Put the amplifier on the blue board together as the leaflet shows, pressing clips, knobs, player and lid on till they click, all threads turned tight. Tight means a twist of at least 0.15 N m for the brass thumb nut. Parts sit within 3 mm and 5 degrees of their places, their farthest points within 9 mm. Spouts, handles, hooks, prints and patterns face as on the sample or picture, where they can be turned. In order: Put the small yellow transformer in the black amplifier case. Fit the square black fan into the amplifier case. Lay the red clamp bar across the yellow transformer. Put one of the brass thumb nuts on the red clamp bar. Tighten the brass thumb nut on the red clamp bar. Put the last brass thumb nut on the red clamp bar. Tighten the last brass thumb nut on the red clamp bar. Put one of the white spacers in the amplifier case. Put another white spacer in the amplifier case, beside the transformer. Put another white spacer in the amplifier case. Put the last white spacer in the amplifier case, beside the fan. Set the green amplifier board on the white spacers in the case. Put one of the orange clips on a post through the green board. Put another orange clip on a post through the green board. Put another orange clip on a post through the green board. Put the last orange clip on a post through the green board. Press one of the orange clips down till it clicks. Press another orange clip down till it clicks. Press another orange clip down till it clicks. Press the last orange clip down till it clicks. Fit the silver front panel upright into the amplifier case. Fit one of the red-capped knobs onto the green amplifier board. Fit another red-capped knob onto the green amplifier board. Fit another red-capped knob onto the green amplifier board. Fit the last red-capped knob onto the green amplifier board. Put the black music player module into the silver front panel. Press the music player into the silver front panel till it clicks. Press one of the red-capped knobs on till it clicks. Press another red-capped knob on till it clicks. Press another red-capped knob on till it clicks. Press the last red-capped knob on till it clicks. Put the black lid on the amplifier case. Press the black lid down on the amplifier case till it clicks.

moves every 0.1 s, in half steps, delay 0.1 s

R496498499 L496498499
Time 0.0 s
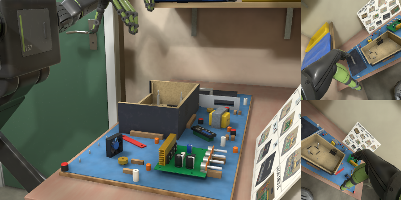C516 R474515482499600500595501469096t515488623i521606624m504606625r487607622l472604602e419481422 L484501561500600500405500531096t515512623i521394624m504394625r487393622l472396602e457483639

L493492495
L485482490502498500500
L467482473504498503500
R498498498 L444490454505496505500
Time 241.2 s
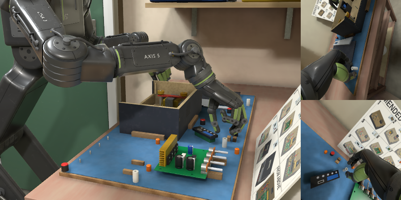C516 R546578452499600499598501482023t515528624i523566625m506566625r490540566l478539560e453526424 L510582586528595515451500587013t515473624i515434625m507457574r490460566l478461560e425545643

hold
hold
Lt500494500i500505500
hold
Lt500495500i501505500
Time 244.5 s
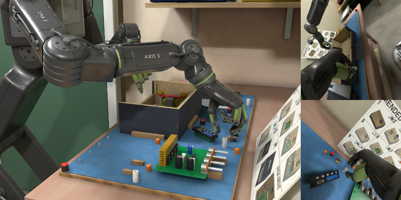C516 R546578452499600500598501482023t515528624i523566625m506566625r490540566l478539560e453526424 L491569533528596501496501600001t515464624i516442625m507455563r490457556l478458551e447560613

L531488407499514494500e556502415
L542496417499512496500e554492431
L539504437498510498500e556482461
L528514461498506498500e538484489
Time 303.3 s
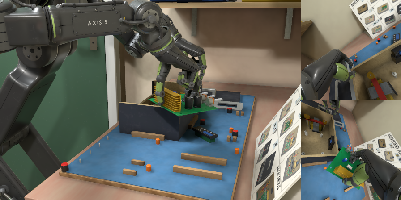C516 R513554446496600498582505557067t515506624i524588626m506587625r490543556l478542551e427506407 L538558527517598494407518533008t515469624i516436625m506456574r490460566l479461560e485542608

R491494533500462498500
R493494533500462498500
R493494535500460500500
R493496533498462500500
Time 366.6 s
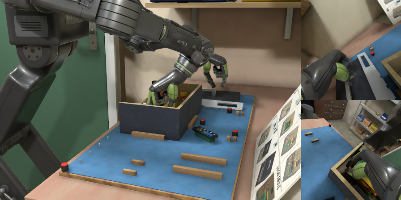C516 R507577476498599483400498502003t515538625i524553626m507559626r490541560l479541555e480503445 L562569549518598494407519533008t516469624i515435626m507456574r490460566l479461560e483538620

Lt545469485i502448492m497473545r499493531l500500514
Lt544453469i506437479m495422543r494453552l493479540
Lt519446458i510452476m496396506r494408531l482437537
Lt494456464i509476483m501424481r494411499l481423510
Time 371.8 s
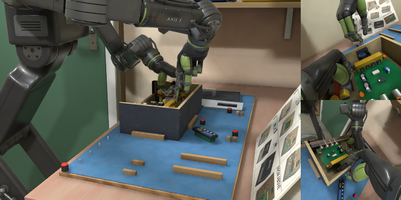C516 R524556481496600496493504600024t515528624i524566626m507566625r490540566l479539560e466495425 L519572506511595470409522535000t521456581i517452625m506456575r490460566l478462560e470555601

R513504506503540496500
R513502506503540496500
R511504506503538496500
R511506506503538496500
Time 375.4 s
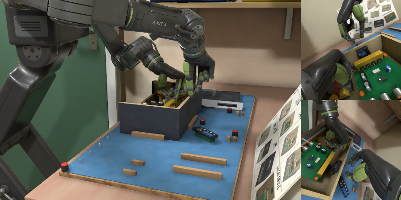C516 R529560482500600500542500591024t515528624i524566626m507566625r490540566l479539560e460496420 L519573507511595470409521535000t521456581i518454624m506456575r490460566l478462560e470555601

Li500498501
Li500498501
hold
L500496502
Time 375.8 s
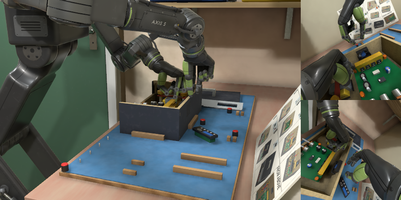C516 R529560482500600500542500591024t515528624i524566626m507566625r490540566l479539560e460496420 L519572506511595470409522535000t521456581i518452625m506456575r490460566l478462560e470555601

L497488504500502500500
L493480505500504498500
L487474508503510494500
L478472511506520489500
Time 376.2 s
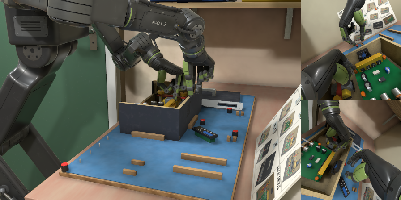C516 R529560482500600500542500591024t515528624i524566626m507566625r490540566l479539560e460496420 L518569507512595471411523539000t521456581i518452625m506456575r490460566l478462560e471554602

L466476515506526485500
L455484518506530485500
L449496519508532485500
L451504517508534483500
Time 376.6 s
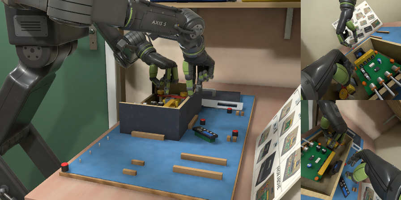C516 R529560483500600500542500591024t515528624i524566626m507566625r490540566l479539560e460496420 L509566510517595473424530558000t521456581i518452625m506456575r490460566l478462560e472552610

L455516516508530485500e502484543
L464522513508526487500e499486536
L479524509505516491500e495494523
L489522507501508496500
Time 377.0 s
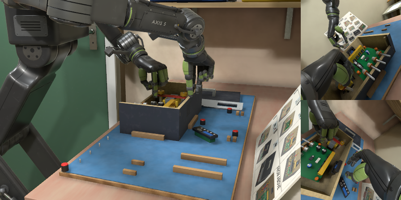C516 R529560483500600500542500591024t515528624i524566626m507566625r490540566l479539560e460495420 L502570513521595476439533572000t521456581i518452625m506456575r490460566l478462560e471549617

L495514503
hold
L498498500500500500500
hold
L498498502
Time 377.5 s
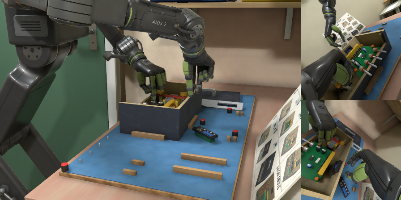C516 R529560483500600500542500591024t515528624i524566626m507566625r490540566l479539560e460496420 L502572513521594475440533573000t521456581i518452625m506456575r490460566l478462560e470550618

L498504502
L498512500
L498518502
L497522508
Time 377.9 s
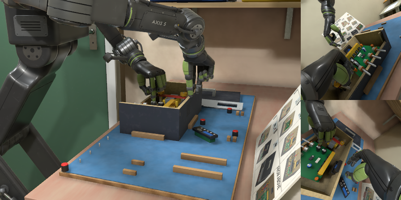C516 R529560483500600500542500591024t515528624i524566626m507566625r490540566l479539560e460495420 L502574513522594475441533573000t521456581i518452625m506456575r490460566l478462560e469550618

L496530512
L496538512
L496544512
L496544512
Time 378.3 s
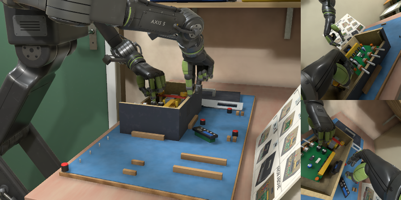C516 R529560483500600500542500591024t515528624i524566626m507566625r490540566l479539560e461496420 L501575513523593472442536573000t521456581i517450625m506456575r490460566l478462560e468550620

L498546512i500503499
L499544510
L501534506
L501522504
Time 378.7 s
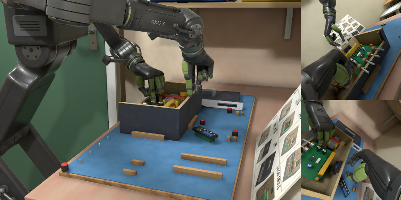C516 R529560483500600500542500591024t515528624i524566626m507566625r490540566l479539560e461496420 L501575514523593472441536573000t521456581i517448626m506456575r490460566l478462560e467551620

L504508501i500505498
L504494499i501505498
L502488498i501505498
L498484502i500501500
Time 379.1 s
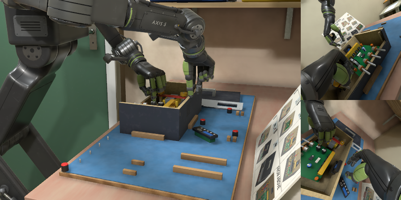C516 R530560482500600500542500591024t515528624i524566626m507566625r490540566l479539560e461496420 L502574513521594475440533573000t521456581i517453624m506456575r490460566l478462560e469550618

L496486501i500501500
Li500499500
L500496502i500499500
L500498502
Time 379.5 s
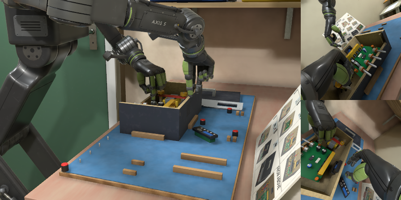C516 R529560483500600500542500591024t515528624i524566626m507566625r490540566l479539560e460495420 L502572513521594475440533573000t521456581i517453624m506456575r490460566l478462560e470550618

L498496500i500501500
L495488495
L492478487i500501500
L485472464i500499500e518506456
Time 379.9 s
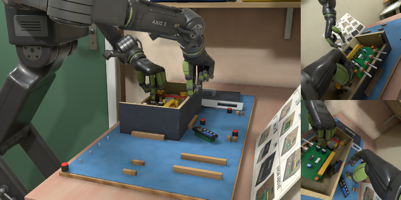C516 R529560483500600500542500591024t515528624i524566626m507566625r490540566l479539560e460495420 L501570512521594475440533573000t521456581i517454624m506456575r490460566l478462560e471550616

L474470438
L467480419
L462494410
L464510414i500498501
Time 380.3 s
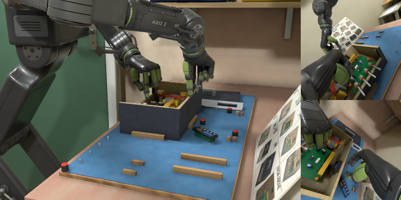C516 R529560482500600500542500591024t515528624i524566626m507566625r490540566l479539560e460496420 L495566495521595475440533573000t521456581i518455624m506456575r490460566l478462560e472554598

L470522429e487510432
L480526457
L491522480
L495514495
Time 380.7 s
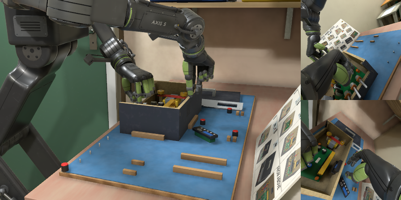C516 R529560482500600500542500591024t515528624i524566626m507566625r490540566l479539560e461496420 L491572484521595475440532573000t521456581i518453624m506456575r490460566l478462560e469556588

hold
hold
hold
L499504504
L499512506
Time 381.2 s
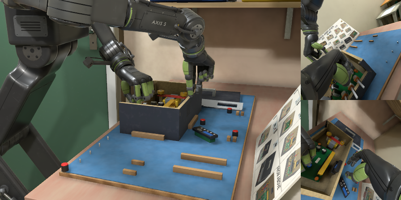C516 R529560482500600500542500591024t515528624i524566626m507566625r490540566l479539560e461496420 L491573484521594475440533573000t521456581i518453624m506456575r490460566l478462560e469556588

L499520508
L499524510
L498532512i499500500
L498540514
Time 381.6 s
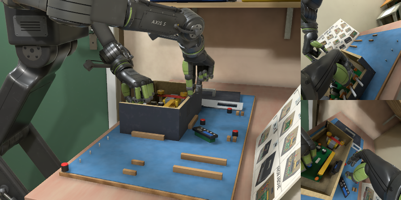C516 R529560483500600500542500591024t515528624i524566626m507566625r490540566l479539560e461496420 L491574485522594473441535573000t521456581i517451625m506456575r490460566l478462560e468557590

L498544512
L500546512
L500548512i500503499
L501546510
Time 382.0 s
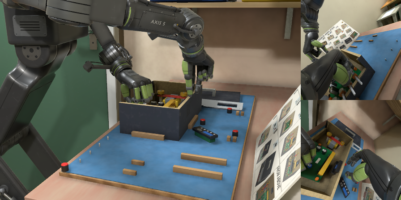C516 R529560483500600500542500591024t515528624i524566626m507566625r490540566l479539560e461496420 L491575485523593471442537572000t521456581i517449625m506456575r490460566l478462560e467557591

L501536506i501505498
L503524505
L504510501
L502496498
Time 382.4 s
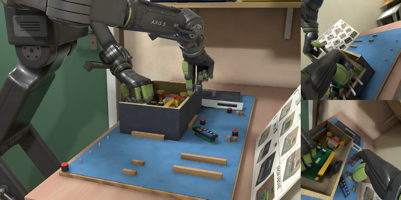C516 R529560482500600500542500591024t515528624i524566626m507566625r490540566l479539560e461496420 L491574485522594473441534573000t521456581i517450625m506456575r490460566l478462560e467557590

L498488498i501505498
L496484499i501505499
L496486499i500503499e511494493
Li500501500e510494497
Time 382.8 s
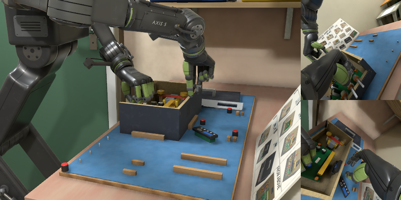C516 R529560483500600500542500591024t515528624i524566626m507566625r490540566l479539560e461496420 L491572484521594475440533573000t521456581i518456623m506456575r490460566l478462560e469557588

Li499497501
L500498502i499496501
L500496502
L500486502i500498501
L502476500
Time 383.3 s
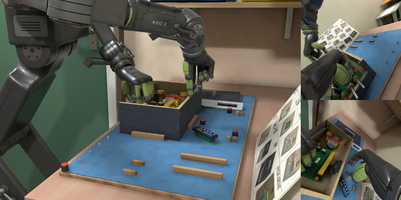C516 R529560482500600500542500591024t515528624i524566626m507566625r490540566l479539560e461496420 L491572484521595475440533573000t521456581i518454624m506456575r490460566l478462560e470556588

L512468498
L525466493
L544472486
L559486482
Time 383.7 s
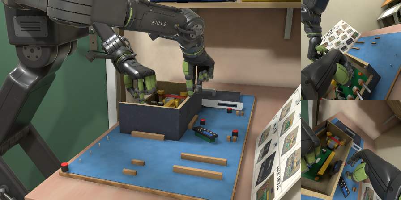C516 R529560482500600500542500591024t515528624i524566626m507566625r490540566l479539560e461496420 L495566482521594475440533573000t521456581i518453624m506456575r490460566l478462560e474553585

L557504482
L544518486
L528518490
L515514494
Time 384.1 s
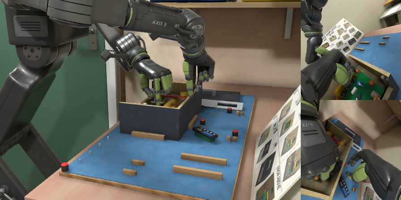C516 R529560482500600500542500591024t515528624i524566626m507566625r490540566l479539560e460496420 L507568479521595475440532573000t521456581i518453624m506456575r490460566l478462560e477551583

L504518499
L500522500
L500516502
L498504502
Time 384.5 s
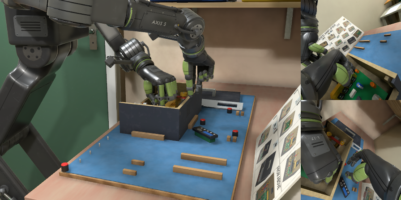C516 R529560482500600500542500591024t515528624i524566626m507566625r490540566l479539560e460496420 L508572478521595475440533573000t521456581i518453624m506456575r490460566l478462560e476552583

hold
hold
L500502502
L500508502
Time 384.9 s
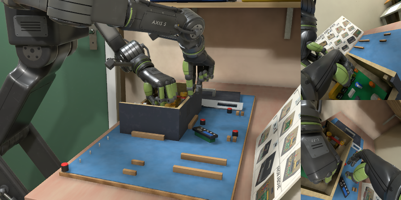C516 R529560482500600500542500591024t515528624i524566626m507566625r490540566l479539560e460496420 L508572478521594475440533573000t521456581i518453624m506456575r490460566l478462560e476552583

L497514504
L497518508e501500508
L499522510
L498532512
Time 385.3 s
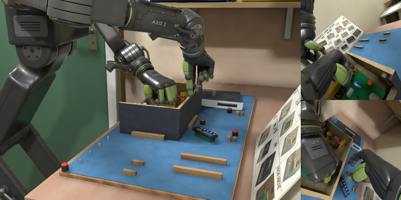C516 R529560483500600500542500591024t515528624i524566626m507566625r490540566l479539560e461495420 L508574478522594474441534573000t521456581i517452625m506456575r490460566l478462560e476552584

L498540512i499500500
L498548514
L498550514i500503499
L500550514i500504499
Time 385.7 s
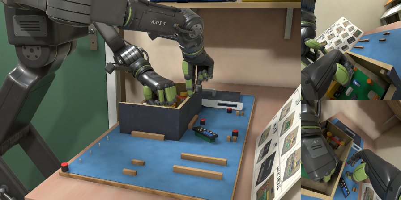C516 R529560483500600500542500591024t515528624i524566626m507566625r490540566l479539560e461496420 L508575478523593472442536572000t521456581i517449626m506456575r490460566l478462560e474553585

hold
Li501506498
L503538510i501507498
L501526506
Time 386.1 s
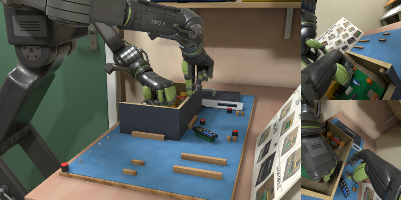C516 R529560483500600500542500591024t515528624i524566626m507566625r490540566l479539560e461496420 L508575478523593472442536572000t521456581i517449625m506456575r490460566l478462560e475553585

L502510502
L502496498i501507497
L500488498i501507498
L496482501
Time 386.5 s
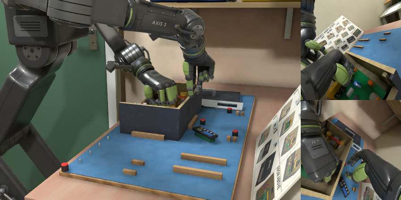C516 R530560482500600500542500591024t515528624i524566626m507566625r490540566l479539560e461496420 L508574478521594475440533573000t521456581i518454624m506456575r490460566l478462560e476552583

Li501505498
L498492502i499498501
Li500497501
Li499497501
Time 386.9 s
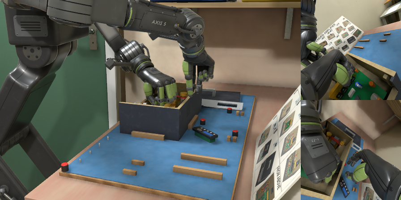C516 R529560483500600500542500591024t515528624i524566626m507566625r490540566l479539560e460495420 L508572478521594475440533573000t521456581i518455623m506456575r490460566l478462560e476551583

Li499497501
L500502502
L502506500
L500514502
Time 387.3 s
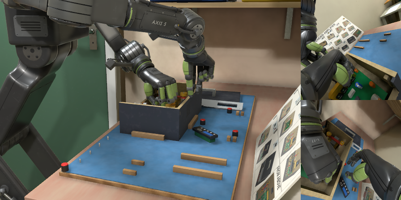C516 R529560482500600500542500591024t515528624i524566626m507566625r490540566l479539560e460496420 L508573477521594475440533573000t521456581i517452624m506456575r490460566l478462560e476552583

L499518504
L499522508i500501500
L498528512
L498536514i500501500
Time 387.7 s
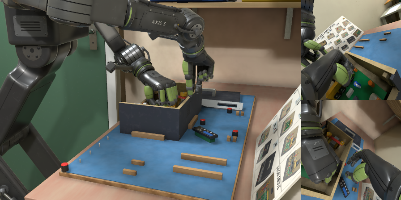C516 R529560483500600500542500591024t515528624i524566626m507566625r490540566l479539560e461496420 L508574478522594473441535573000t521456581i517452625m506456575r490460566l478462560e475552584

L498544514i500501500
L498548514
L500550514
Li501504499
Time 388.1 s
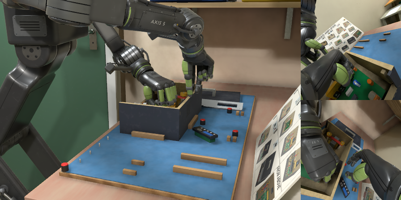C516 R529560483500600500542500591024t515528624i524566626m507566625r490540566l479539560e461496420 L508574478523593471442537572000t521456581i517449625m506456575r490460566l478462560e474553585

hold
L500552512i501505498
Li501506498
Li501506498
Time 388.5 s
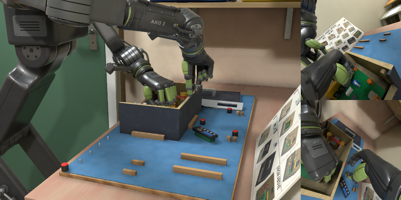C516 R529560483500600500542500591024t515528624i524566626m507566625r490540566l479539560e461496420 L508575478523593471442537572000t521456581i517449626m506456575r490460566l478462560e474553585

L500548512i500504499
L503540508i501506498
L503526505i501507498e507494497
L504512501i501508497
L502498498i501508497
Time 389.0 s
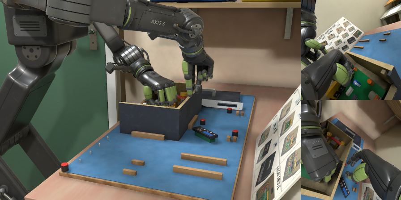C516 R529560483500600500542500591024t515528624i524566626m507566625r490540566l479539560e461496420 L508574478522594473441535573000t521456581i517451625m506456575r490460566l478462560e475552584

L500490500
L498482502i501507497
L497470504i501505498
L499462508498500500500i499497501
